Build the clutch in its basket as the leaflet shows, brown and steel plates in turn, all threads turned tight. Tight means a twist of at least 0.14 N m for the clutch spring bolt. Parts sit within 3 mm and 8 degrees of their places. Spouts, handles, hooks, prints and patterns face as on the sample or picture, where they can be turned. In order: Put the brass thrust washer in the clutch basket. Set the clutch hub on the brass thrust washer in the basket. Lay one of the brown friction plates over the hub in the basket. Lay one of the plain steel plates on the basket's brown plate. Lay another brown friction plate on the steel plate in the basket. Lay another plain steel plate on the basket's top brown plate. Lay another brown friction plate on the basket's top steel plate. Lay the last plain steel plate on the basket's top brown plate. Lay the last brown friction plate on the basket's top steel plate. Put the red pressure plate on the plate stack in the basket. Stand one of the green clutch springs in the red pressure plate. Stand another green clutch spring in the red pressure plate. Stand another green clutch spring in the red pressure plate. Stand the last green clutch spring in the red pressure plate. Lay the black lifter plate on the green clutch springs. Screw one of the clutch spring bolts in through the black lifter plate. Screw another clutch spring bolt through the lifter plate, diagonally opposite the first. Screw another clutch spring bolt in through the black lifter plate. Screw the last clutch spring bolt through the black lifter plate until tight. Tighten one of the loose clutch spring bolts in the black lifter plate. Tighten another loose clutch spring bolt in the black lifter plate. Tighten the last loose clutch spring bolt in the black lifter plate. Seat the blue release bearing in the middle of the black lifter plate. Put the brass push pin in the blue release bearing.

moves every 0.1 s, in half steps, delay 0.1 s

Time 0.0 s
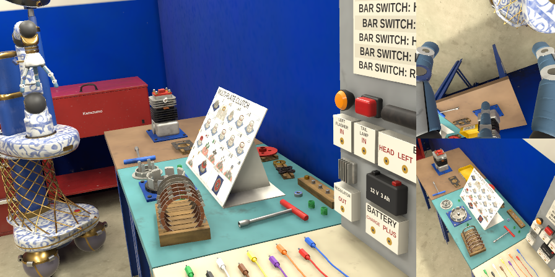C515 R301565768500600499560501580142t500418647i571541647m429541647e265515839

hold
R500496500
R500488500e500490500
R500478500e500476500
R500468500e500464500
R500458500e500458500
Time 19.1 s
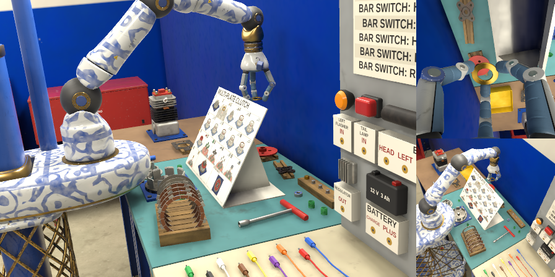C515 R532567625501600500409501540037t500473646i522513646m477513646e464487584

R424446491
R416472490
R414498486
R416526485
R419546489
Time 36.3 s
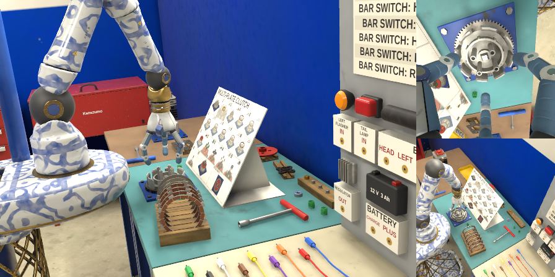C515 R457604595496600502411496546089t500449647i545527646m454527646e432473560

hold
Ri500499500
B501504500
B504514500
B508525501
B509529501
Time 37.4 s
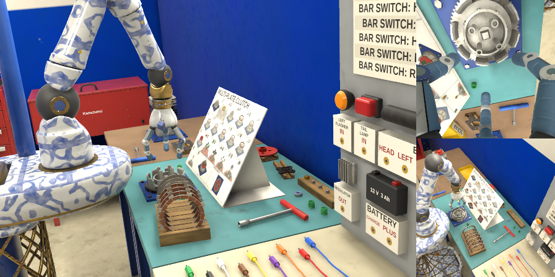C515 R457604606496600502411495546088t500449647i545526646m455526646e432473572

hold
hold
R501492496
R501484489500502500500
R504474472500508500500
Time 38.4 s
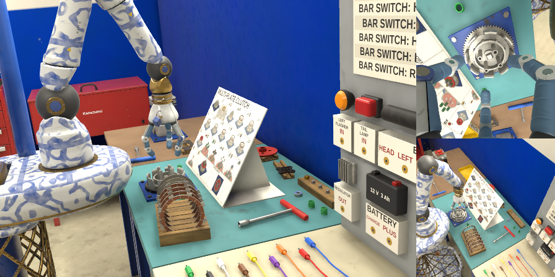C515 R460597589497600503420496559070t500458647i537522646m462522646e424468562

R521486396498528501500t500512500i490494500m510494500
R521486396498528499500t500512500i490494500m510494500
R519484396498528499500t500512500i490494500m510494500
R518484394498528499500t500512500i490494500m510494500
R520486394498528499500t500510500i490494500m510494500
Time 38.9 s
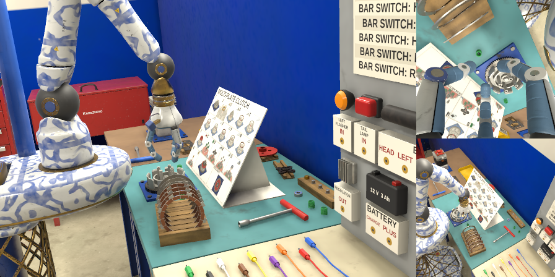C515 R465593561498600503437497578035t500477647i523513646m476513647e418466554

R521486396496528499500t500505500i491495500m510495500
R521486396496528499500t500503500i496498500m505498500
R520486394496528499500t500502499m502499499
R520486394498528499500t500506498i495497497m505497497
R521486396498528499500t500501500i498499500m502499500
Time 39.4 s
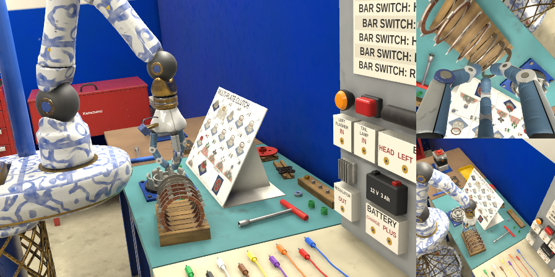C515 R470589534500600502459498591016t500485646i514508646m486508646e418466548

R522490398496528501500t500502499i497498499m503498499
R519494404496526501500t500504498i494496497m506496497
R515508425498520499500t500498501i501500501m499500501
R511518445498514499500
R505522469498508499500
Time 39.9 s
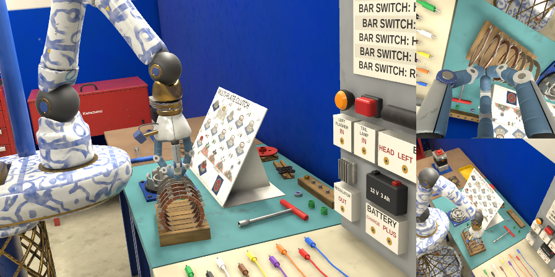C515 R475589511500600501480499598007t500488646i510505645m490506645e424469540

R502520487498504501500
hold
hold
R501500502
hold
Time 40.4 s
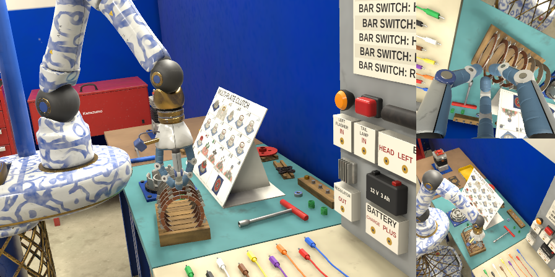C515 R475592508500600500482500598013t500485647i513507647m487507647e428471538

hold
R500506500
R501514502
R501524504
R501528504499500498500
R499530502
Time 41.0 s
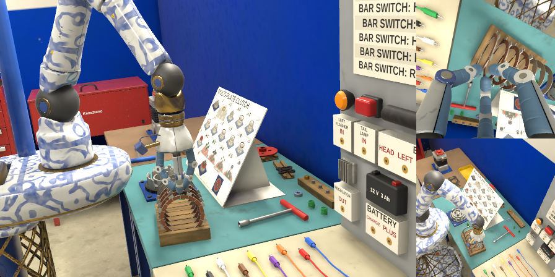C515 R476595508500600500482500598013t500485647i513507647m487507647e430472537

R500526500t500503500i498499500m502499500
R502518499t500504498i495498498m505498498
R500510500t500502500i498499500m502499500
R500504500t500504499i495498498m505497498
Rt500506497i493496496m507495496
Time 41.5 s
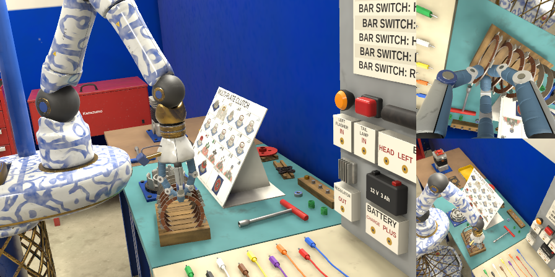C515 R476601509500600500482500598007t500488646i510506646m490506646e433474535

R500500500
Rt500507496i493495495m507495495
Rt500515491i485490489m516490488
Rt500524484i475484478m526484477
Rt500524483i474484476m526484476
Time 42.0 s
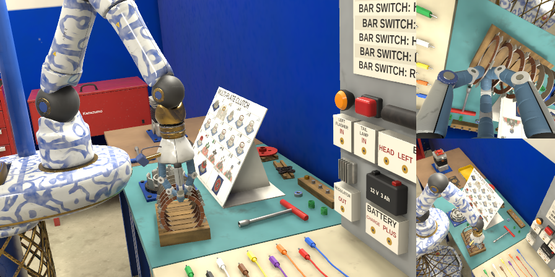C515 R476601509500600500482500598000t500490645i506504643m494504644e434474535

Rt500524484m526484476
hold
Rt500523485
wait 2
R500492500
R500482500
R500464500
R500446500
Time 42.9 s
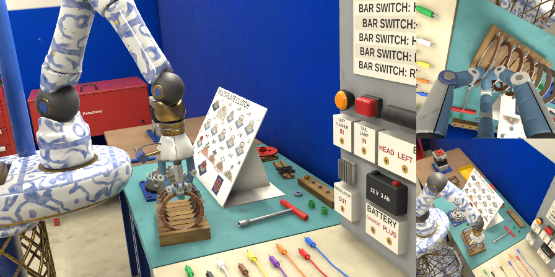C515 R476598509500600500482500598000t500491644i505504643m495504643e432474535

R502428499
R502414499
R500402500
R501396502
R498400509498500501500
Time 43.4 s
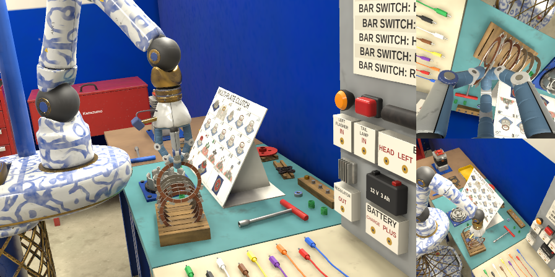C515 R476577509501600499482501598000t500491644i505504643m495504643e420468541

R497414520494500502500
R494444542485502500500
R490476566477504501500
R485506588468506499500
R484526601462506499500
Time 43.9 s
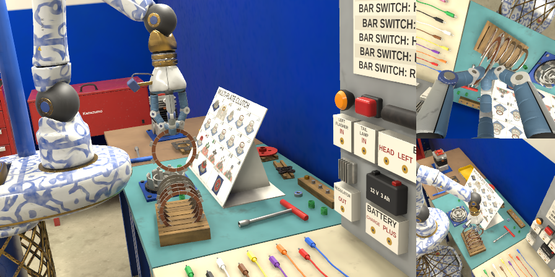C515 R474562519501599486485514598000t500491644i505504643m495504643e406464550

R482536608460506499500
R483536610462506499500
R480536608462506499500
R480538608462508499500
R482538608460508499500
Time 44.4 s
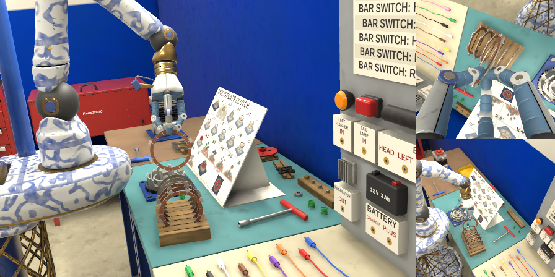C515 R469570545501588452490548587000t500491644i505504643m495504643e407464556

R484538607460508499500
R482538606460508499500
R482540606461508497500
R482540606461508497500
R483540603460508499500
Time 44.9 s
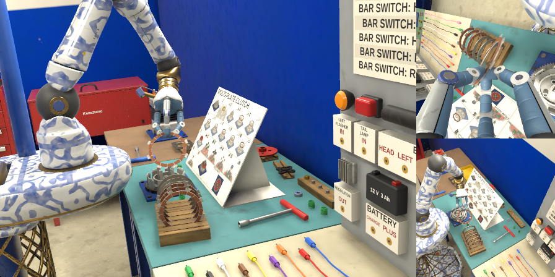C515 R465580573499565424496576565000t500491644i505504643m495504643e436475572

R483540603460506499500
R483540603460506497500
R482540599461506497500
R484544593464506498500i475484477e495622608
R488550572470504498500e476610595
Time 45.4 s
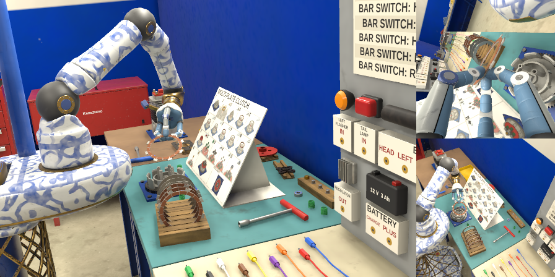C515 R460589599494534406501594534000t500491645i505504643m495504643e449504603

R490554551479504498500e465594579
R494558521487502500500e467572556
R499560502e475554537
R502548493500500500500e493536517
R500532494
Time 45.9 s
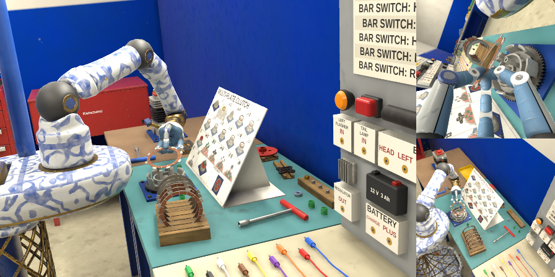C515 R458603608492520402502598520000t500491645i505504643m495504643e442527622

R500516494
hold
hold
hold
hold
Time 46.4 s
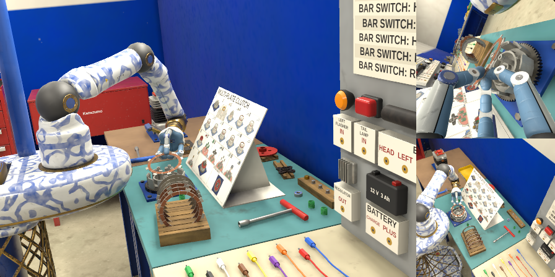C515 R458606607492521403502598521000t500491645i505504643m495504643e442530622

R500506500
R500514500498500501500
R499522498497500503500
R499528498497500503500
R501526498
R499522498498498501500t500521486i477486480m524486479
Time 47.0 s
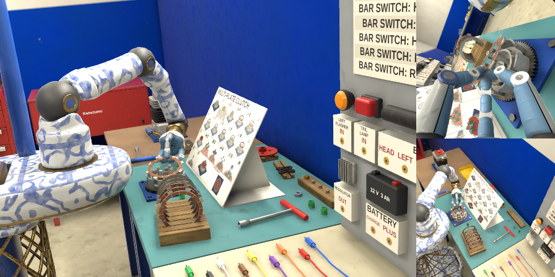C515 R458610607492519402501598519000t500491645i505504643m495504643e443535623

R499514498t500516491i483489487m518489487
R500510500t500511494i489492492m512492492
R500504500t500508496i492494495m508494495
Rt500506497i495496497m506496497
Rt500505498i497498499m503498498
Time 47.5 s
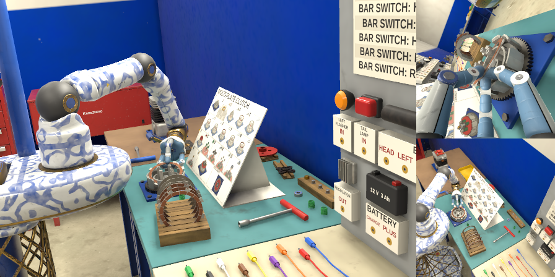C515 R458614607492518402500598518000t500490645i505503643m494503644e443538624

Rt500504498i499499499m502499499
Rt500502499i501500501m499500500
R501500502t500501499i502501501m499501501
R502500506i502501501m498501501
R502498512t500501500i502501501
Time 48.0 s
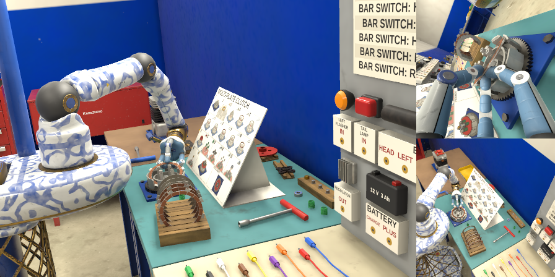C515 R458614607492518402500598518003t500488646i507504645m493504645e443538624

R501498516i502501501m498501501
R501498518
R501498518
R500498515t500499500i502501501m498501501
R500498508
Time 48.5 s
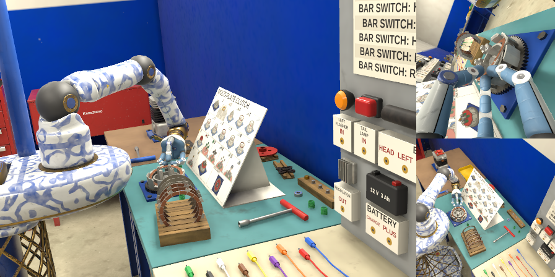C515 R458614611492518402500598518006t500489646i509505646m491505646e442541625

Ri501501501
hold
hold
R500494500502500499500
R502484499504500501500
R505470488513498500500
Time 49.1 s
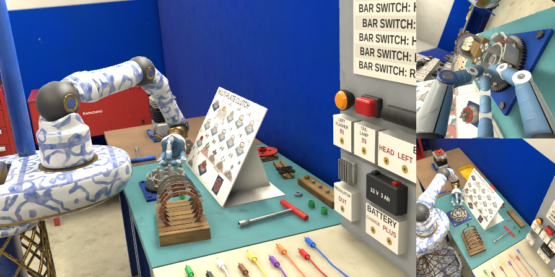C515 R458613612493519402500598519009t500488646i511506647m489506647e441541625

R507462473523498501500t500497500i502501500m498502500
R509458447536496502500
R512458428547494503500t500498500
R511460411555494502500m499500500
R511462405557494502500
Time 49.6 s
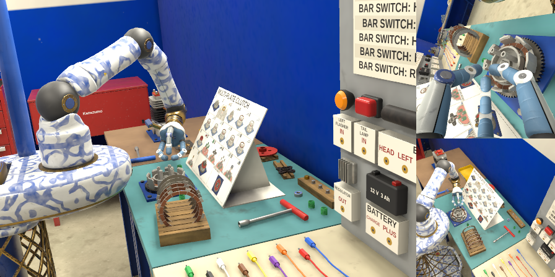C515 R461605603496542409498591542013t500485646i512507647m487507647e444514615

R511462405557492502500
R513462402557492504500
R513464402557492504500
R513466402557494504500
R513466402557494502500
